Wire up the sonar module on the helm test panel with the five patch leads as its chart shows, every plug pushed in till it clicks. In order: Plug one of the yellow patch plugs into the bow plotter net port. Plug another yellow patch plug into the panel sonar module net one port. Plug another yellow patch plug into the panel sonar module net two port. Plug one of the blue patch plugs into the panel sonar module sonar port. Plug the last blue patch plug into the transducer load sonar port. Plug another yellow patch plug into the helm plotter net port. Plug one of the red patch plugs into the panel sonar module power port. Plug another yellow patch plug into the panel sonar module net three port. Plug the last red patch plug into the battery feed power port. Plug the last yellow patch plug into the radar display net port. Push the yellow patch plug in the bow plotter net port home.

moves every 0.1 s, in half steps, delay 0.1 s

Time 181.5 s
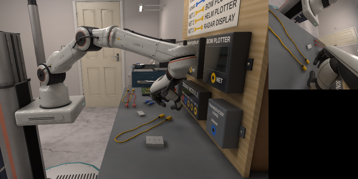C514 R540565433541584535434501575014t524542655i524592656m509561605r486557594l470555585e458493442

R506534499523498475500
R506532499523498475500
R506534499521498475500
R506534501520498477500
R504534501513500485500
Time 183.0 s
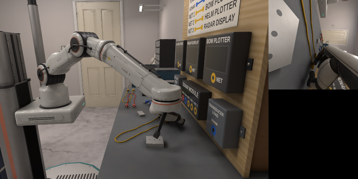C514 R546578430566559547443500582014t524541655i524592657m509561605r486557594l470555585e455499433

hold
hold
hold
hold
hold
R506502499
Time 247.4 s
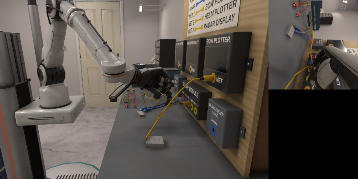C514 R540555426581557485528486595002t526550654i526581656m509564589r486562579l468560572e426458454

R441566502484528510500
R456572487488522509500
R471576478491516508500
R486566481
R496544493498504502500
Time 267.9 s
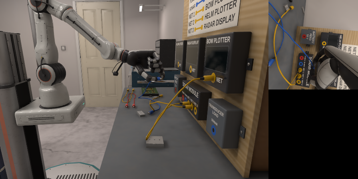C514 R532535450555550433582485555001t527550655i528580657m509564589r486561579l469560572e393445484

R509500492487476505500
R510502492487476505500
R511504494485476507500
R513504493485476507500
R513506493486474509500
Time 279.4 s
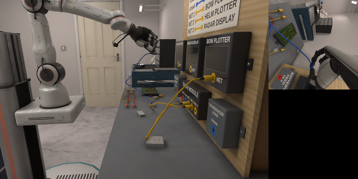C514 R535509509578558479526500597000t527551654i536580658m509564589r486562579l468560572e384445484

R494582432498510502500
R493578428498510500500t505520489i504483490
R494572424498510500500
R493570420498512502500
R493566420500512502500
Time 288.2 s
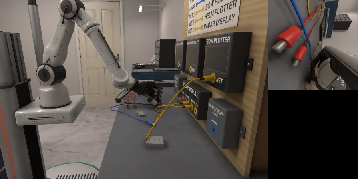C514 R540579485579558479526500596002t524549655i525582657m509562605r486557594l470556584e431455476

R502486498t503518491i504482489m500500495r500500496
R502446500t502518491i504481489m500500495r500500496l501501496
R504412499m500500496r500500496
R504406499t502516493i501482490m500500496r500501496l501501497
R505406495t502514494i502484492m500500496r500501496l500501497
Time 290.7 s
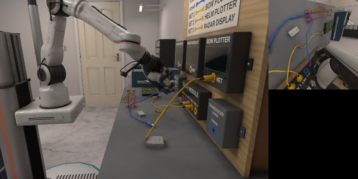C514 R546547443579556474505536593001t525550654i530580657m509564588r485561579l469559572e420451470

Ri499492496l501500500
Ri501493497m500500501r500500501l501499501
hold
hold
hold
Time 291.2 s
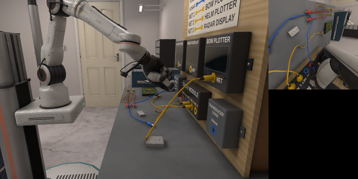C514 R546547443579556474505536593002t528549655i526580657m509564588r486561579l469559572e420451470

Rt500510495
R502502502
hold
hold
hold
R515526495501498504500
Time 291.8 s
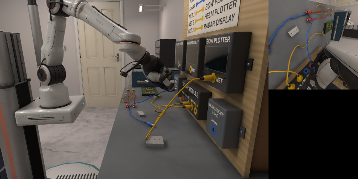C514 R546547443579556474505536593002t528549655i526580657m509564588r486561579l469559572e420451470

R529548490501494506500
R536560488501494506500t500511495i502492496
R535552491501494504500
R530532496t500513494i502490495
R526512497t501515493i502488494
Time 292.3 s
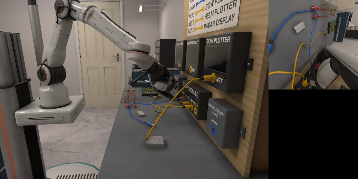C514 R553559442578559479499535594002t527549655i526580657m509564588r486561579l469559572e430456465

R520500498498500500500t501517491i502486492
R516502501t501513494i501490495r500500499
R516502501t501509495i501493496
R514502499502500498500t500511495i501492496
R514502499t500513494i502490495
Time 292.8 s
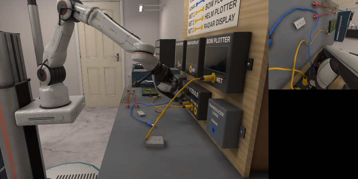C514 R557559441578559478499536593002t528549654i526580656m509564588r486561579l469559572e434459464

Rt499514494i502488495
Rt500516492i503486493
Rt500518491i503484492
Rt500520490i504483491
hold
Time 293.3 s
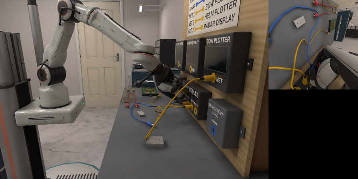C514 R557559441578559479499535594002t528549654i526580656m509564588r486561579l469559572e434459463

Ri500482490
Ri493483489
Rt504516491i490488492
hold
Rt506518491
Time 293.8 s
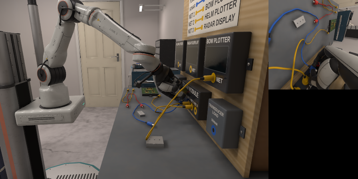C514 R558559441578559479499535594001t524550654i526579657m509564588r486561579l469559572e434459464

Rt504515492i502489494
Rt503510495i501493497m500500499r499501499l500501499
Rt503509495i501494497
Rm499500500l501500500
Rm500500501r500500501
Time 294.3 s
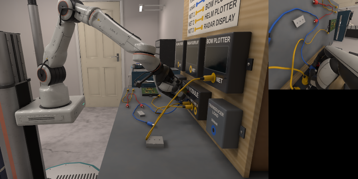C514 R558559441578559479499535594001t526550654i526579657m509564588r485562578l468560571e435459464

hold
hold
hold
hold
hold
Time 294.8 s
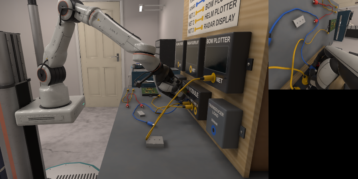C514 R558559441578559479499535594001t526550654i526580657m509564588r485562579l469560571e434459464

hold
hold
R485500499
R468500505
R463500526504502499500
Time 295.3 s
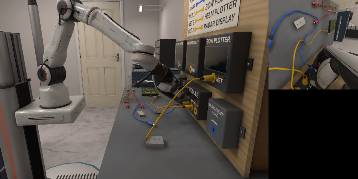C514 R555559441578559479499535594001t526550654i526580657m509564588r485562579l469560571e433458464

R470504551508504498500t501510495i501493497l500500501
R482506569514506497500t502512494i502491496
R492508579518506496500t502514493i502489495
R499512582518506496500t502516492i502487493
R500516580520508496500t503518491i503486492l501500500
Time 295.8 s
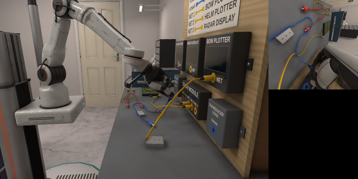C514 R549560458579559481505525597001t526550654i526579657m509564589r485562579l468560572e426454469

R504522579520508496500t503520490i503484491
R508528576520506496500t503520489
R509540572520506496500t503521489i503482490
R509550560517506494500
R506552540515504495500
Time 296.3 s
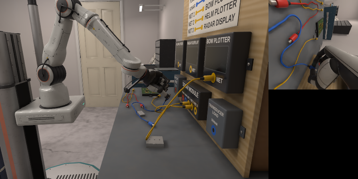C514 R549567479579559485513508599000t526551654i532579657m509564589r485562579l468560572e428454474

R504546520511502496500i495482489
R503538505507500496500
R502536502504500499500t505519489i495483490
R502528500t506517491i500485492r500500499
R500524500t507518491i500484491
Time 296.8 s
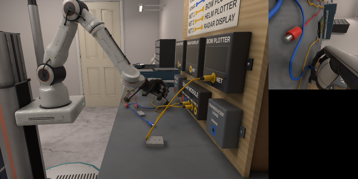C514 R550576483580558487516500599000t523551654i531579658m509564589r485562579l468560572e436458473

Rt508520490i499481489
Rt509520489
Rt510521489
hold
Rt508516492i502485491
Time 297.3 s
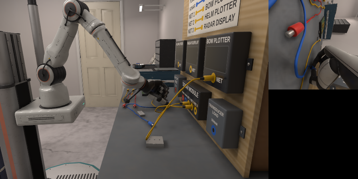C514 R550578483580559487516500599000t521551654i526580658m509564589r486561579l468560572e437459473

Rt503506498i501495498
Rt500499500i501500500
Rt500499500i501501500
R502510500t500498500i500502500
R496508501t500498500i499503500
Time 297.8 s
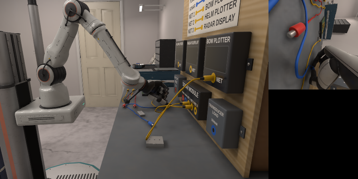C514 R550579483580559487515500599003t520549654i527581659m509564589r486561579l468560572e438459473

R490506500t501494500i499507499m500499503r500499502l500499502
R494508499t503488501i498513498m500499508l501496504
R500508500t503491500i498512497m500499508r500497508l501499506
Rt503498500i498509498m499500509r500498505l501498508
Rt502503500i499504499m499499508r500498509l501499506
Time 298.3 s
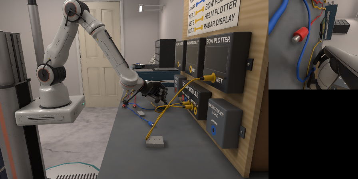C514 R548580483580559487515500599020t522538655i524595656m509563597r486559585l469557577e437459473

R504504499t502506499i500499500m500499507r500499507l501498506
Rt502509498i501492499m500499501r500499503l501500501
Rt502514496i502487497m500500496r500501497l501501497
Rt503517494i503483494m500500495r500500496
Rt502512495i502489495m500500495r500500496l501501496
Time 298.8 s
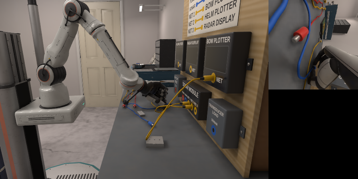C514 R548580483580559487516500599002t525551652i525587653m509562600r486558589l470556581e438459473

Rt499487504i498508504m500499505r500499504l500498504
Rt498481505i497512506m500500507r500500506l500499505
Rt499482505
Rt500489503i500502501r500500502
hold
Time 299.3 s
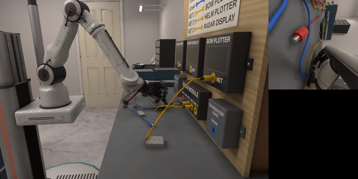C514 R548580483580559487516500599017t523539654i524593657m509561605r486557593l470556584e438459473

hold
Rt502499501
Rt502501501
Rt502502500i500499499
R506504499500494500500t502503500
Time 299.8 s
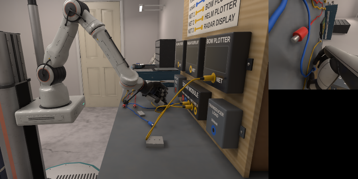C514 R548579483580559487516500599019t523536656i525593657m509562605r486557594l470556584e437459473

R510504500500486500500t502504500
R516502499502478500500t502504499
R518500498502472500500t502503499
R520502498500470500500
R520502500500470500500t500501500i500500501
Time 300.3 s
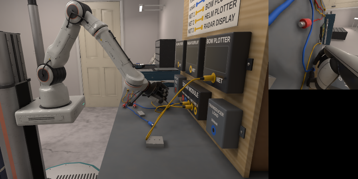C514 R551579484581558502497500600014t526541655i525592656m509562605r486557594l470556584e441462469

R521504502500468502500t499500500
R521504502500470502500
R517504503502476500500
R513504503502482500500
R508506500500490500500
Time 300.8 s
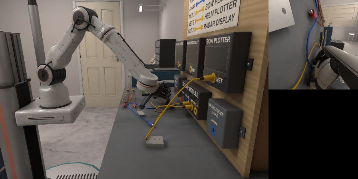C514 R554579486578558523472500596014t525541655i525592657m509562605r486557594l470556584e449469464

R506506499
R504506499
hold
hold
R506506501
R509504502i500499499
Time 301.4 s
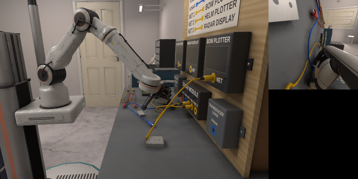C514 R555580486577558525469500595014t524542654i525592657m509562605r486557594l470556584e451471464

hold
Rt500499501
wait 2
Rt500504500i500496500
Rt500505500
Ri500496500
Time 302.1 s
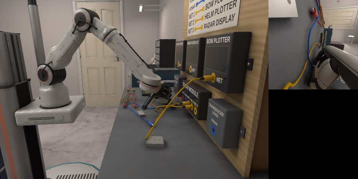C514 R555580486577559525469500595013t524542655i525591656m509562605r486557594l470556584e451471464

Rt501503500i501495500
hold
Rt501502500i501495500
Rt500503500i500495500
Rt500503500i500495500
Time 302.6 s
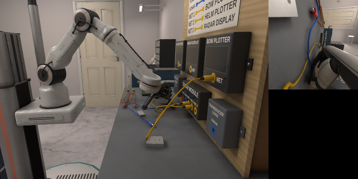C514 R555579486577558525469500595005t524547655i526585657m509562605r486557594l470556584e451471464

Rt500499500i500499500
Rt501506497i501494497m500500498r500500498l501500499
R504506499t502514493i503487492m500500496r500500496l501500496
Rt503519490i504482489m500500495r500500496
R502482498t502517492m500500495r500500496l501501496
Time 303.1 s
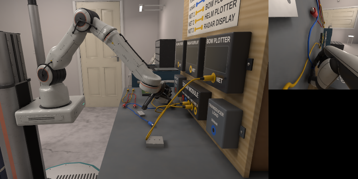C514 R555579487577558525469500595001t524550654i526582656m509562603r486557592l470556583e451471464

R497442496t502517493i502481490m500500495r500500496l501501496
R486412491498502500500m500500496r500500496
R469410480496506501500t502515494i499483491m500500496r500501496l500501497
R456426464492510500500t502513494i500485491m500500496r500501496l500501497
R450440447488514501500t503515493i502483490m500500496r499501496l500501497
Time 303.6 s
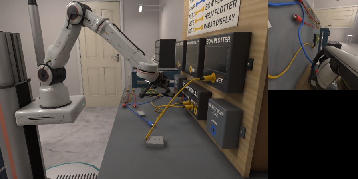C514 R551563484578559522471502596000t524551654i527581657m509562595r486557585l470557577e440462466

R455450434484516499500t503518491i504481488m500501496r499501497l500501497
R467462421478520501500r499502498
R477468413476522501500m500502498r500502498l500501498
R485472411476524501500t503517492l500501499
R495478411473524500500m500501499r500502499
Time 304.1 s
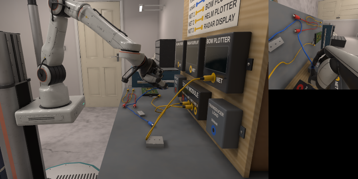C514 R540549464581559500487518598000t524551653i529581657m509563590r486559581l469559573e421451470

R508484412473524500500
R524496428480520500500
R537510462490512500500
R536516486
R523510495
